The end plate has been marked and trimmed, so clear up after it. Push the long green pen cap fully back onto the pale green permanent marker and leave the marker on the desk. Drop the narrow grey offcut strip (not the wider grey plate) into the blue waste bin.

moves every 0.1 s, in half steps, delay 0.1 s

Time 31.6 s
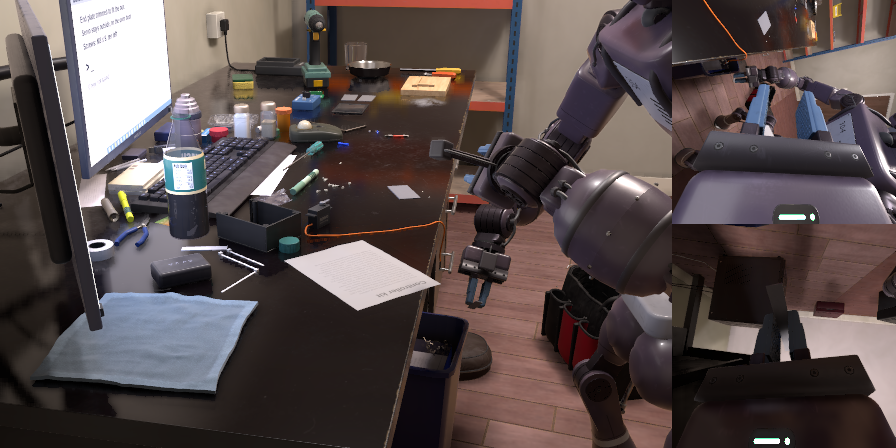C521 R569686603472578444596521481013e636624692 L553587523484527595545416531036e627602430

R427552568487536494500
R429554568487536494500e480502493
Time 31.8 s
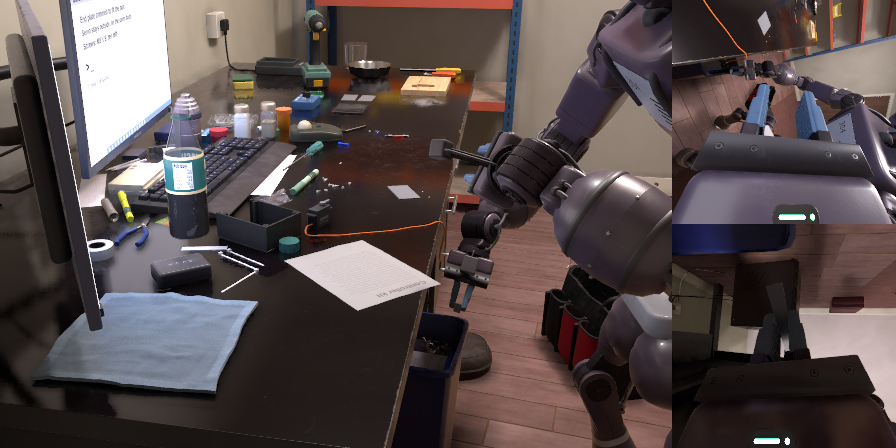C521 R562691610467576444593517468013e635624692 L553586523484527595545417531036e627602430

R429552566487534494500e470500493
R432550563489532494500e466500492
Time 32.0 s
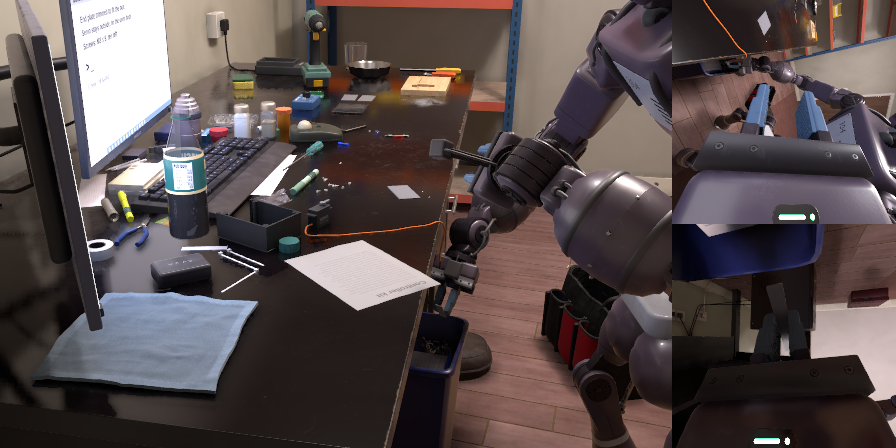C521 R554697617462574445589513456013e633624691 L553586523484527595545417531036e627602430

R443544555489528494500
R453536545491524496500
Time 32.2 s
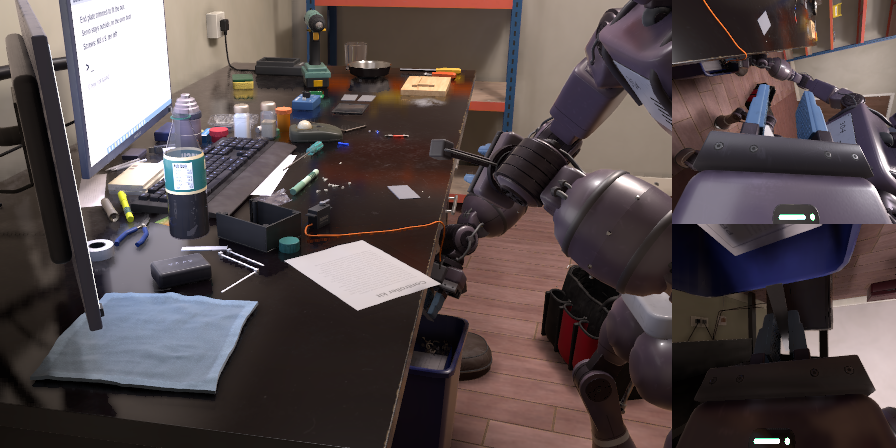C521 R548702623458573447584509446013e630624690 L554587523484527595545416531036e627602430

R469524532495516497500
R481514518498510498500
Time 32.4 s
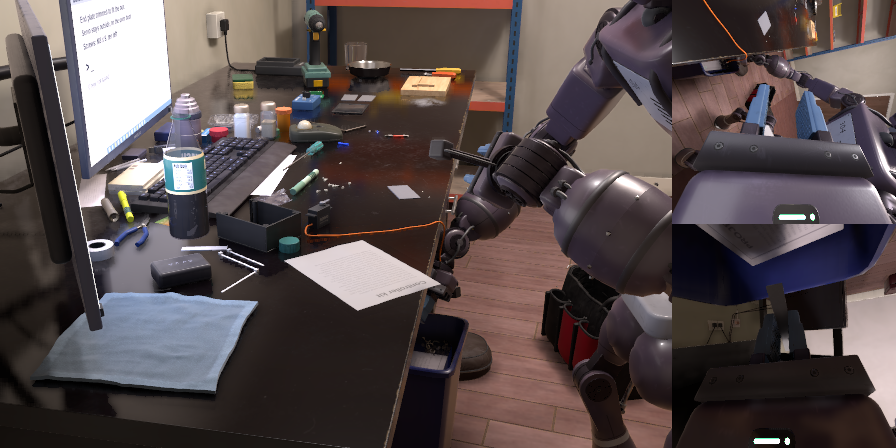C521 R543706628455572448579506439013e626624689 L553587523484527595545416531036e627602430

R491506508
R498504502
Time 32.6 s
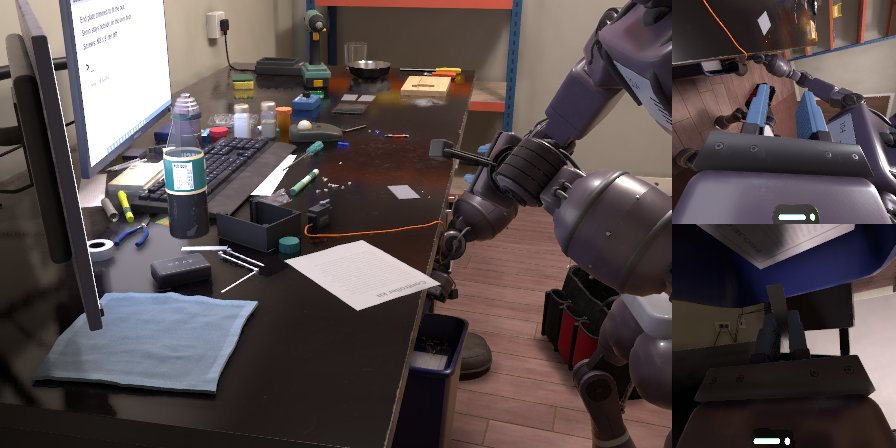C521 R542707629453572448578505437013e625625688 L553587523484527595545416531036e627602430

hold
hold
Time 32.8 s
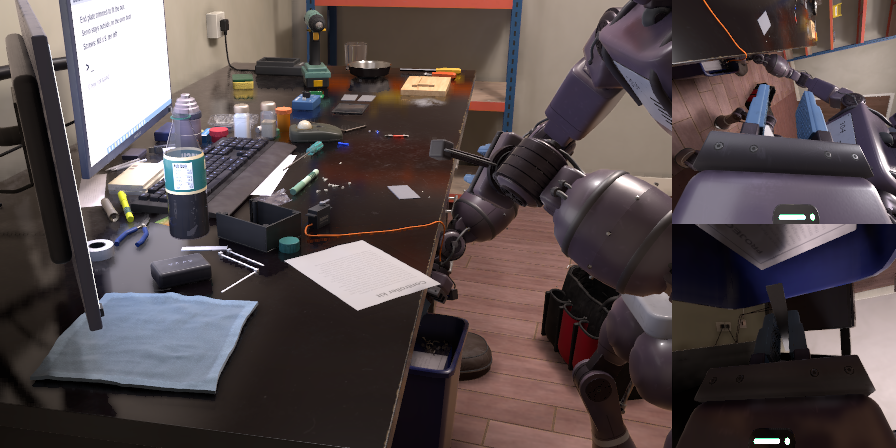C521 R542707629453572449578505437013e625625688 L554587523484527595545416531036e627602430

R500500500500500500536
hold
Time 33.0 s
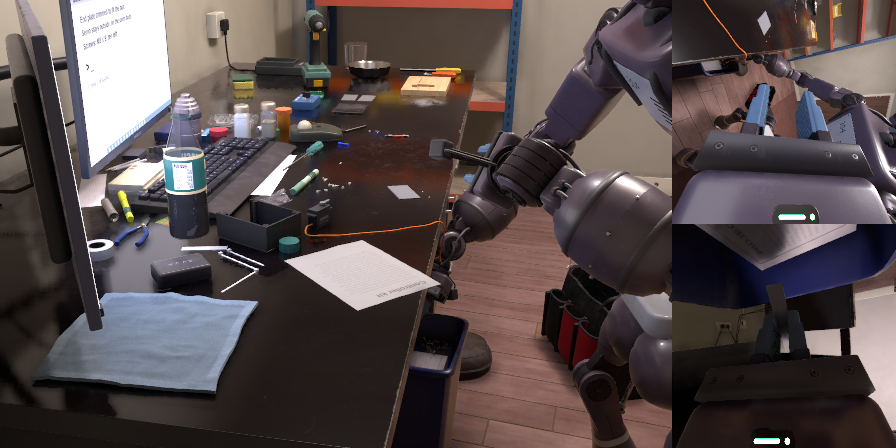C521 R542707629453572449578505437013e625625688 L553587523484527595545416531036e627602430

hold
hold
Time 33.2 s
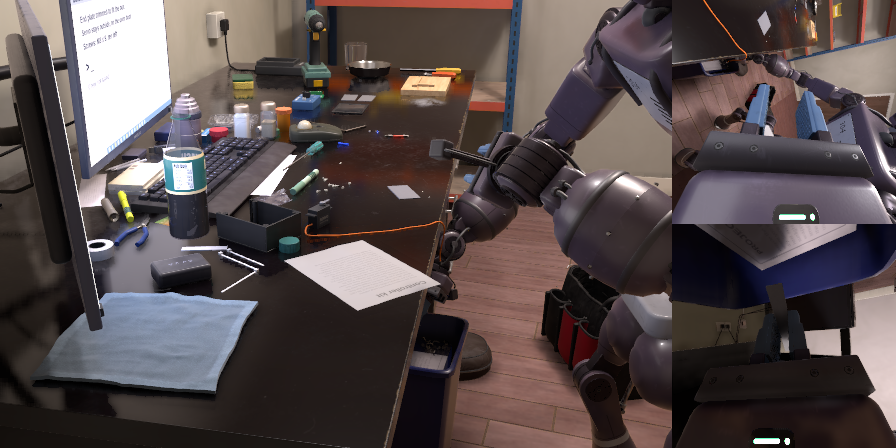C521 R542707629453572449578505437013e625625688 L553587523484527595545416531036e627602430

hold
hold
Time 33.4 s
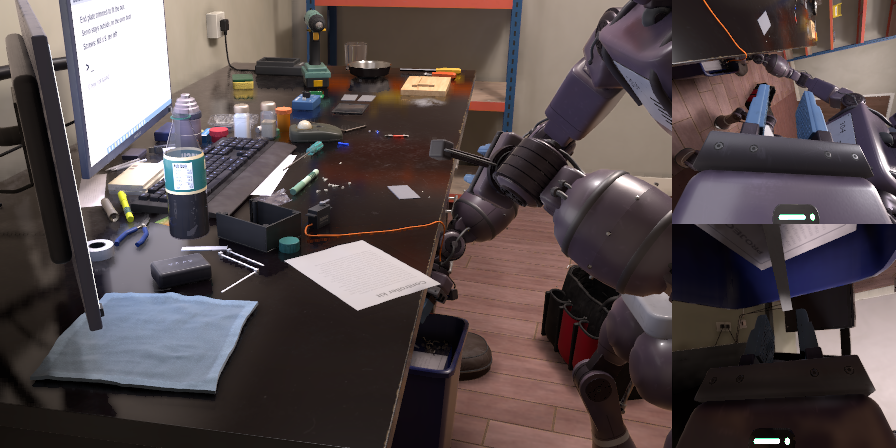C521 R542707629453572449578505437037e625625688 L553587523484527595545416531036e627602430

hold
hold
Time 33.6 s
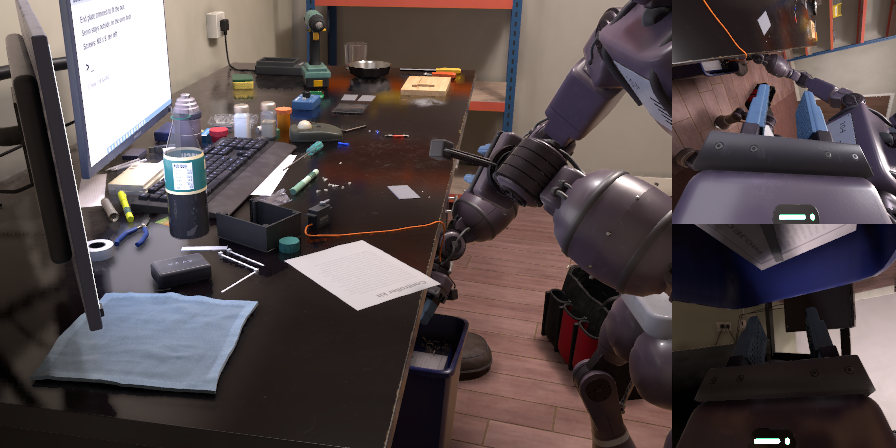C521 R542707629453572449578505437049e625625688 L553587523484527595545416531036e627602430

R502498500500500500540
R507496495500498500540
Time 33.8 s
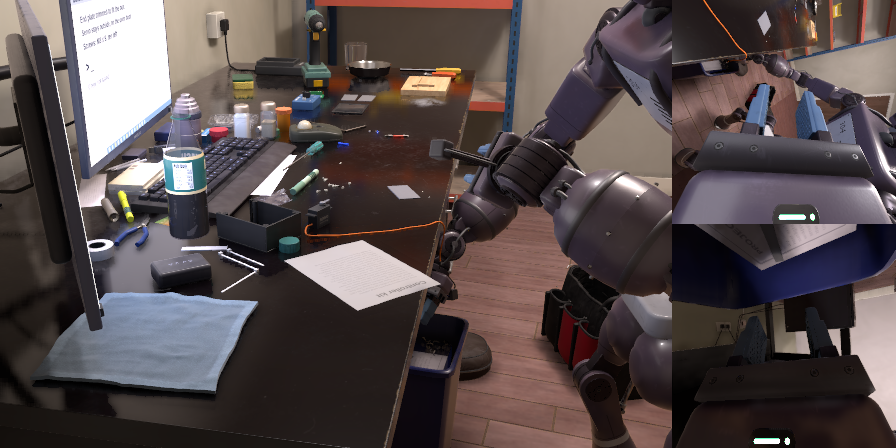C521 R542707629453572449578505437049e625625688 L553587523484527595545416531036e627602430

R514490487502494502540
R526480473507486503540
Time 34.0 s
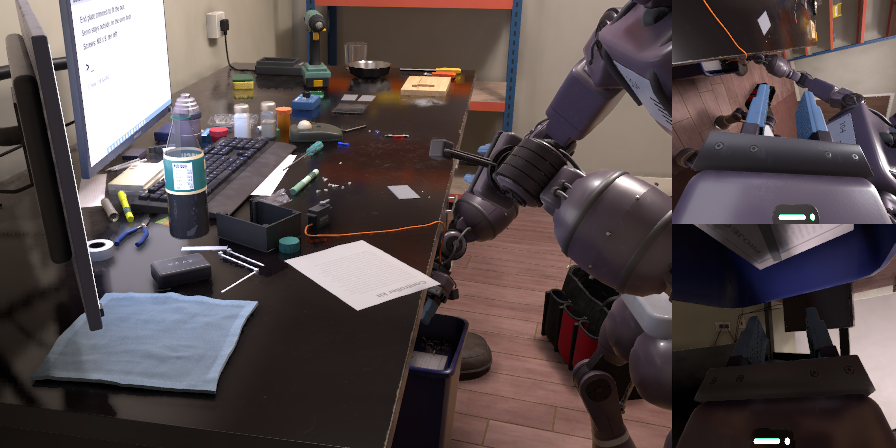C521 R543706629454572448578505438050e626625689 L553587523484527595545416531036e627602430

R538470461507480503537
R552460450509474504500e525494512
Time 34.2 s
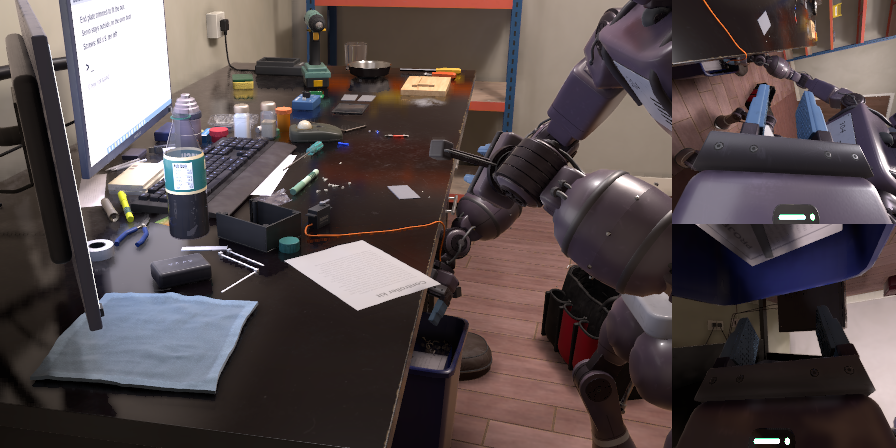C521 R546704625456573447582508443079e627625689 L553587523484527595545416531036e627602430

R563456442511470506500e527494513
R566450437511468506500e526496509
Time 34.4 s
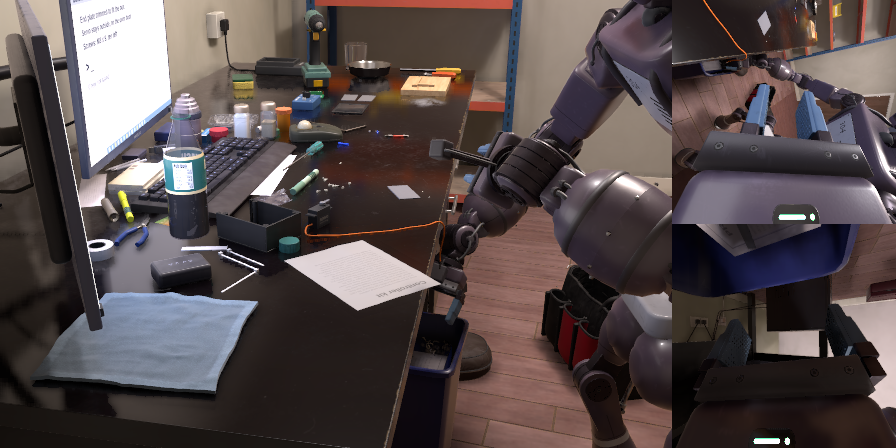C521 R551700620460574446586511451094e630624690 L553586523484527595545416531036e627602430

R564454440511470506500e521498506
R555456447511472506500e513496506
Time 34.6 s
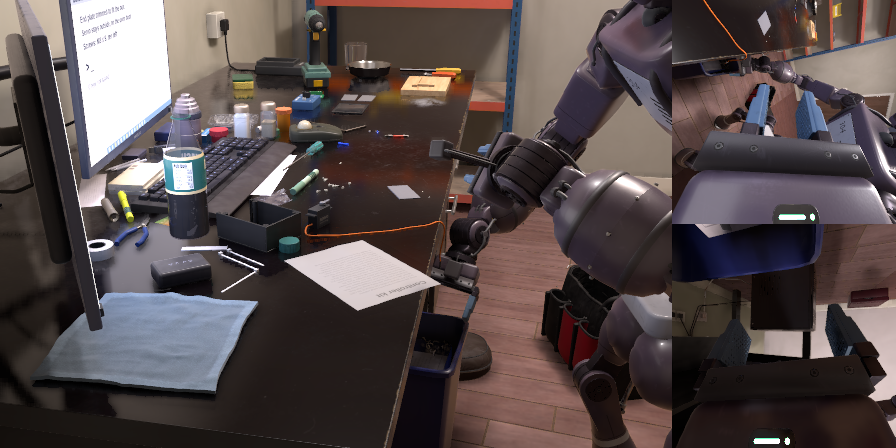C521 R558694614464575445591515462094e633624691 L553587523484527595545416531036e627602430

R549466455509476504500
R533474468507482503500
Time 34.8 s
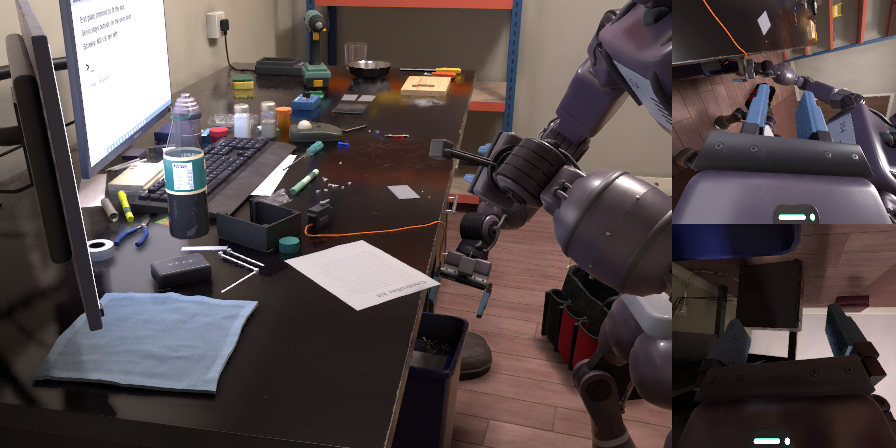C521 R564690608468577445594519471094e635624692 L554586523484527595545416531036e627602430

R521486480502490502500
R508492490
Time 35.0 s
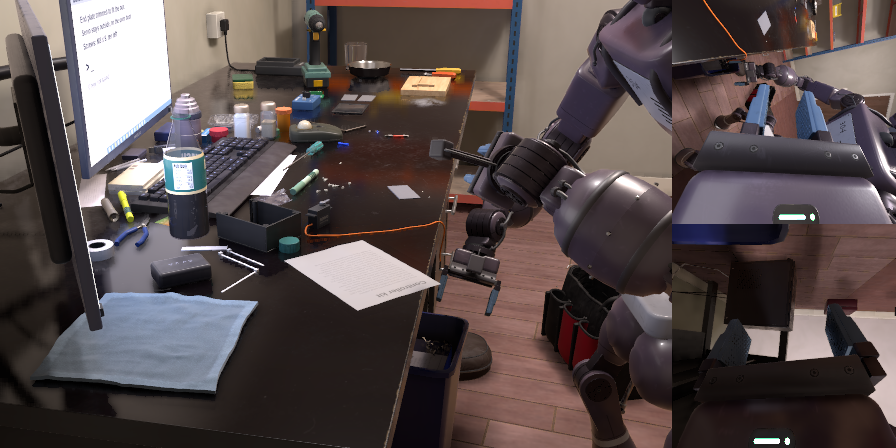C521 R567688605470578444595520477094e635624692 L554587523484527595545416531036e627602430

R504498497500498500500
hold
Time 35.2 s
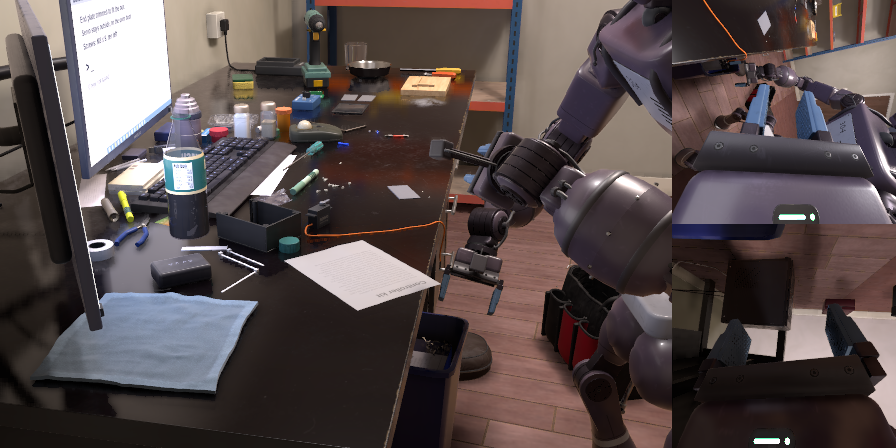C521 R568687605471578444595520478094e636624692 L554587523484527595545416531036e627602430

hold
hold
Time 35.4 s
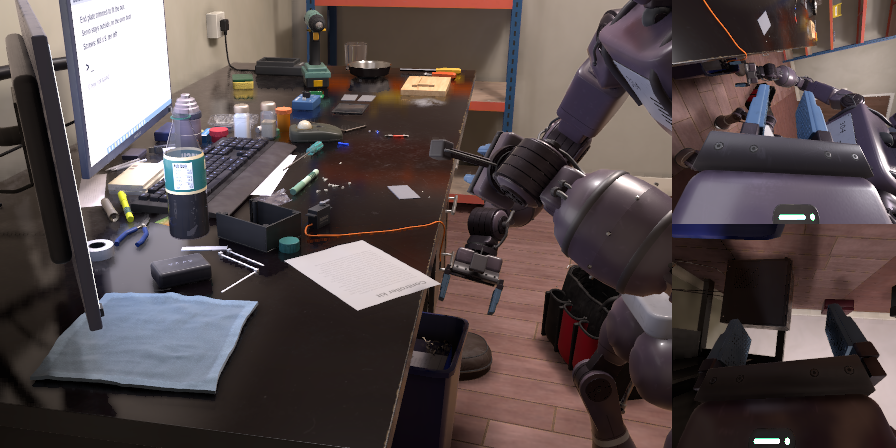C521 R568687605471578444595520478094e636624692 L553587523484527595545416531036e627602430

hold
hold
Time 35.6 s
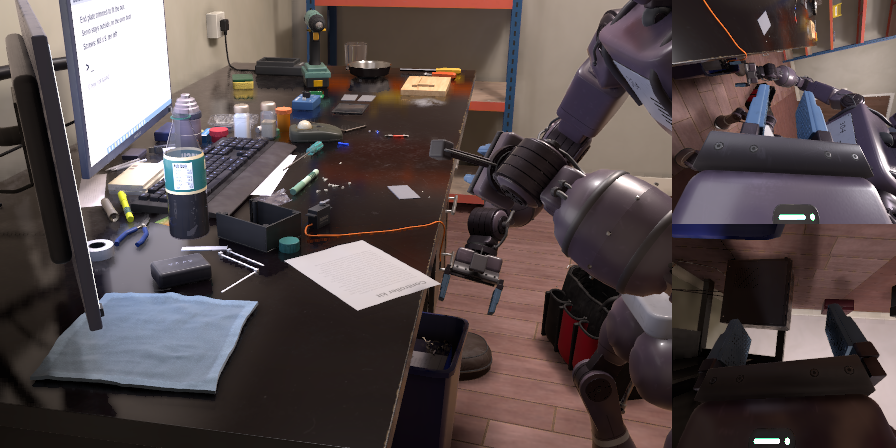C521 R568687605471578444595520478094e636624692 L554587523484527595545416531036e627602430

hold
hold
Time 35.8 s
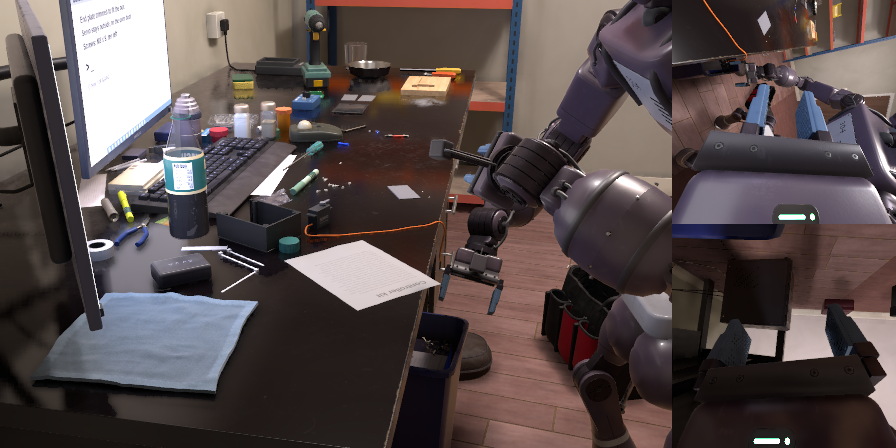C521 R567687605471578444595520478094e636624692 L554587523484527595545416531036e627602430

hold
hold
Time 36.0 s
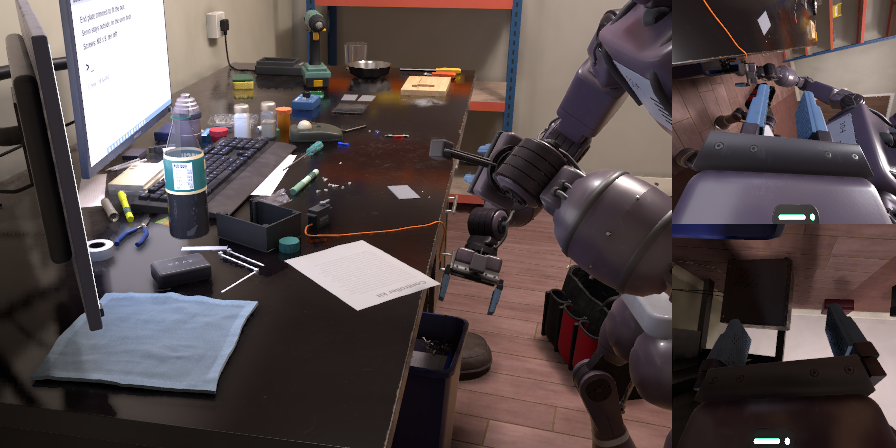C521 R567687605471578444595520478094e636624692 L553587523484527595545416531036e627602430

hold
hold
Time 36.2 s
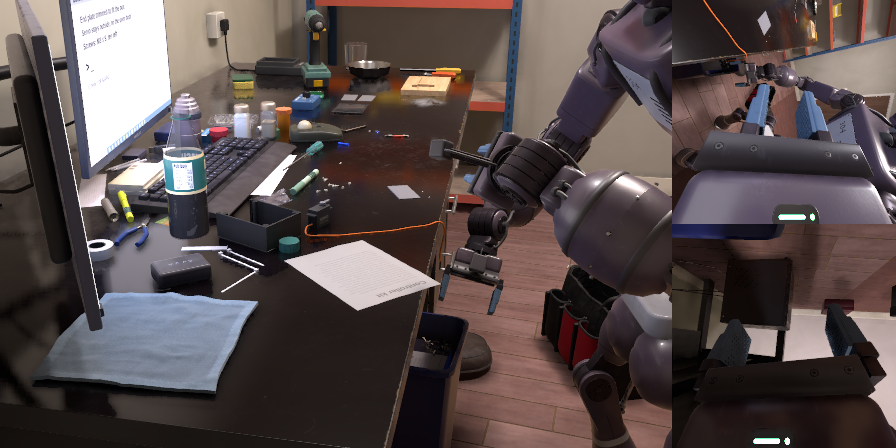C521 R567687605471578444595520478094e636624692 L553587523484527595545416531036e627602430

hold
hold
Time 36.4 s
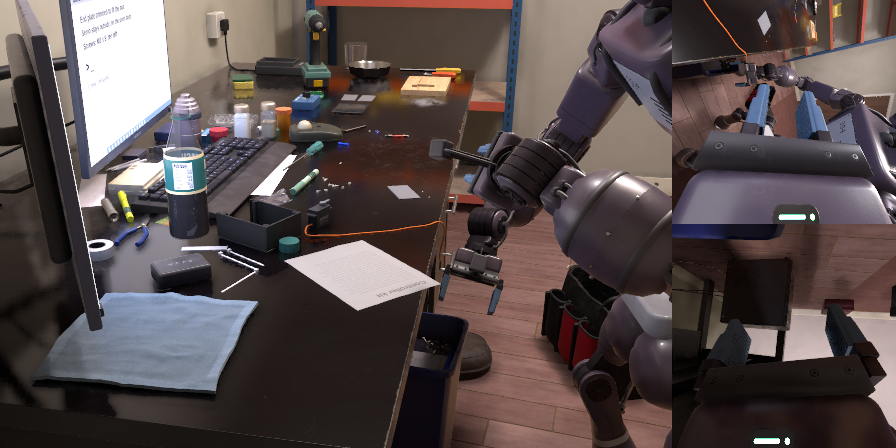C521 R567687605471578444595520478094e636624692 L553587523484527595545416531036e627602430

hold
hold
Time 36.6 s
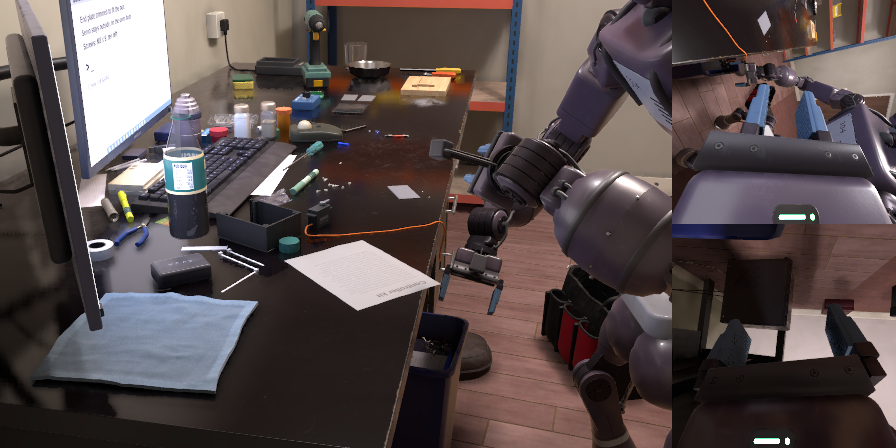C521 R567687605471578444595520478094e636624692 L553587523484527595545416531036e627602430

done
